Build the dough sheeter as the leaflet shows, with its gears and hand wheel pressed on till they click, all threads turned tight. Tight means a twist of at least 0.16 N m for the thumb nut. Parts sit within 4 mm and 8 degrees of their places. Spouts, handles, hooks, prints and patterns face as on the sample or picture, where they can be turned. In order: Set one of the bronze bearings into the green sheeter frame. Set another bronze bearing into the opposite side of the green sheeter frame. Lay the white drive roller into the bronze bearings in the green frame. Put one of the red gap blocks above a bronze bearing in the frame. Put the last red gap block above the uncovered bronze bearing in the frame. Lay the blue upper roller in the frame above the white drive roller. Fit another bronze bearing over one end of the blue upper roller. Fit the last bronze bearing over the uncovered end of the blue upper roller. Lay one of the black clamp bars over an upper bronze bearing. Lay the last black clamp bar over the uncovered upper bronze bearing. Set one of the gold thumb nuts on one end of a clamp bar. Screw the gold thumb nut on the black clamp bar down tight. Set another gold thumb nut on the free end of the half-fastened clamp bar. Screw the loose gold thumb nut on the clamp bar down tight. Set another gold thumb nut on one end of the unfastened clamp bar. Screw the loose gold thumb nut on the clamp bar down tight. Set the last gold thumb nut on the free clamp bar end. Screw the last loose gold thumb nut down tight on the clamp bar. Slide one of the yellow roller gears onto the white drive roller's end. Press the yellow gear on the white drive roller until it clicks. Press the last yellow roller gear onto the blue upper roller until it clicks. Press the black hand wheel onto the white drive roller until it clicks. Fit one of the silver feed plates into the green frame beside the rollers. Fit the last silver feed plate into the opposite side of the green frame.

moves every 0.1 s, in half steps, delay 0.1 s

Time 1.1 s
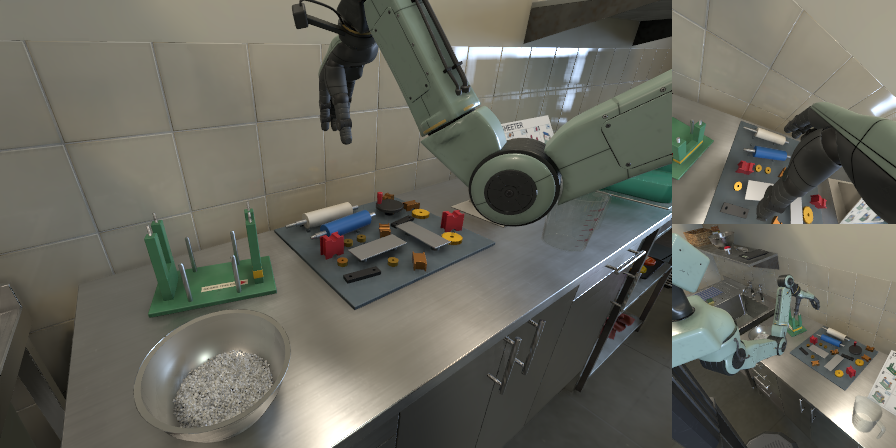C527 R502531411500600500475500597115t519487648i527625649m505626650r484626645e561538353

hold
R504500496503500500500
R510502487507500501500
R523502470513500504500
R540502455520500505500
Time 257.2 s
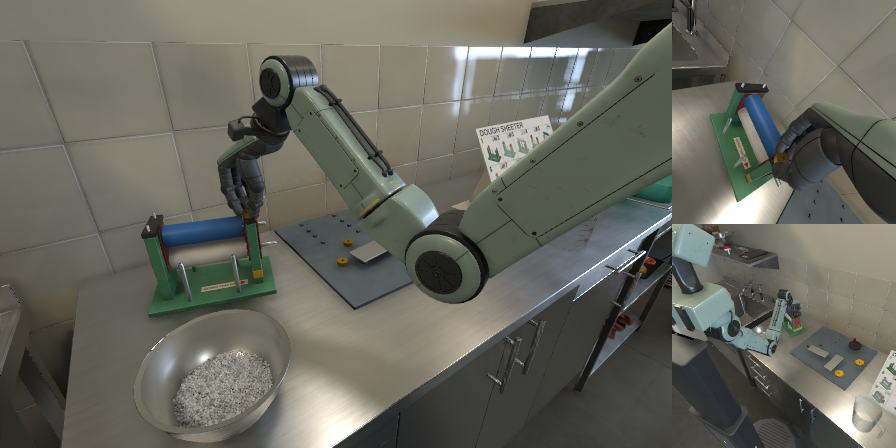C527 R457566396500600499426501568016t519539648i528573649m505574649r484570646e539559340

R496498502501582498500m501495498
R496498502503582500500
R498498503503576500500
R498498503501564498500t503521493m500494498
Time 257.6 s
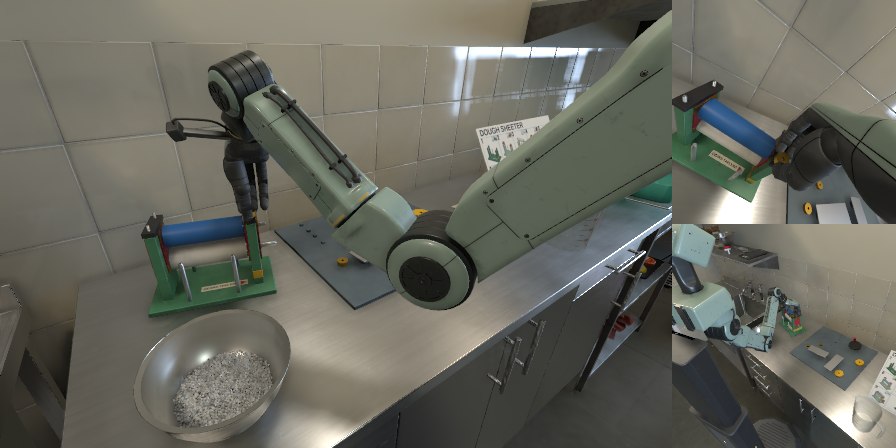C527 R457566397499600500479500598016t519539648i528573650m506575649r484570646e532556334

R498498503501544498500
R499498502501520498500
hold
Rt504523492i499485495m501491497r500498500
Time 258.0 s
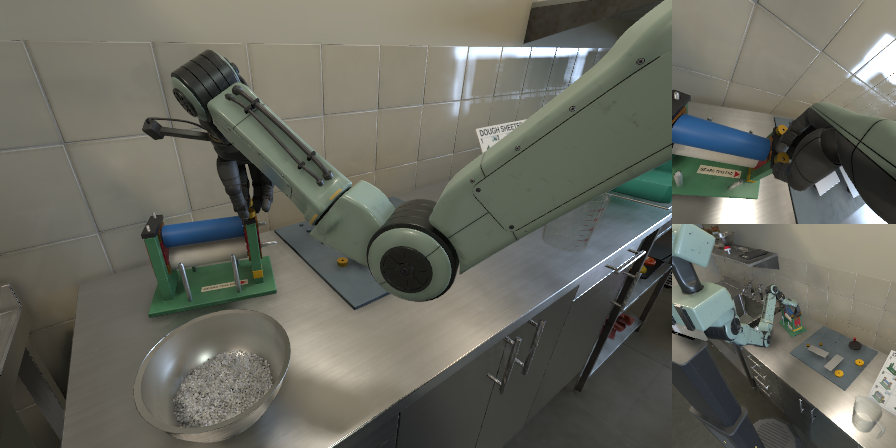C527 R457566397500600500506500600016t518539648i528573650m505575649r484570646e526552334

hold
Rt502512497i499492498m500495499r500499500
Rt499500500i500501500m500501500r500501500
Rt500499500r500502500
Ri500501500m500502500r500503500
Ri500501500r500503500
Rt500500499m500502500
Rt500496500i500505500m500505500r500505500
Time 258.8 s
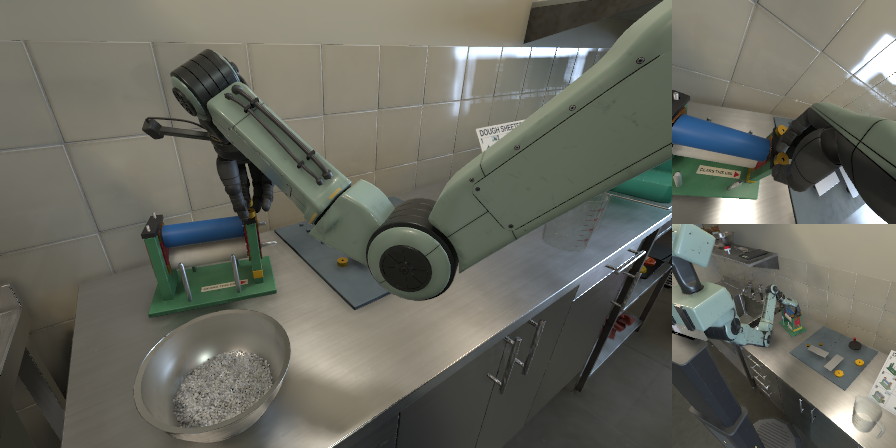C527 R457565397500600500506500600021t518536648i528575650m505576650r484572646e526552334

Rt501491500i500509500m500508500r500511500
Rt501491501m500507500r500511500
Rt501495501r500509500
hold
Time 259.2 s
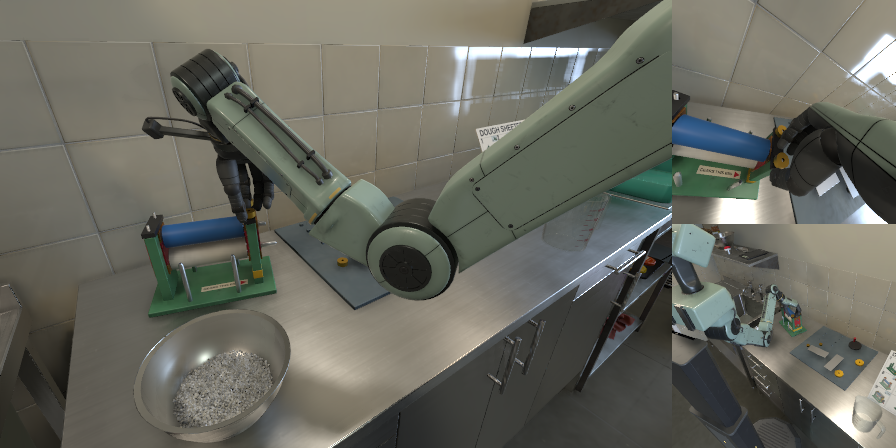C527 R457565397500600500506500600037t519528648i528584650m505584650r484583646e526552334

hold
R500500500500486500500
R501500498500462500500
R503500500500440500500
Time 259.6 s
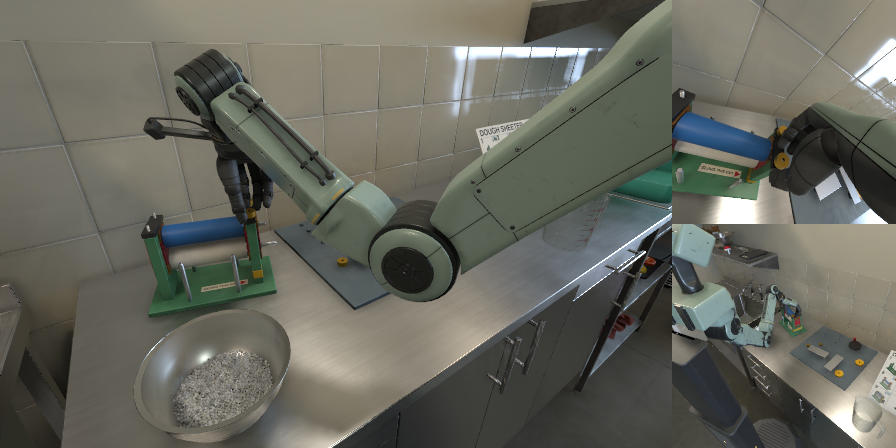C527 R457565397500600500497500600038t519527649i528584650m505585650r484586646e526553334

R503500500499424502500
R503500500499416502500
R503500500499414502500
R503500500499414502500
